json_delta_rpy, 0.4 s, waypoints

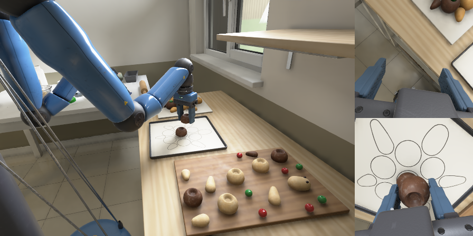R 553 -108 83, 1 -1 -100, 14 -99 1, 50. L 438 252 173, 52 5 -85, 10 -100 0, 94. Base. Camera 12 -675 459, 59 68 -43, 74 -67 -6

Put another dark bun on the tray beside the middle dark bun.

{"right": {"position": {"x": 16.0, "y": 69.4, "z": -8.1}, "rotation": {"roll": 0.4, "pitch": 0.1, "yaw": 1.8}}, "left": {"position": {"x": -0.3, "y": -0.2, "z": 0.1}}, "base": {"forward": 0.0, "left": -0.1, "turn_left": 0.0}}
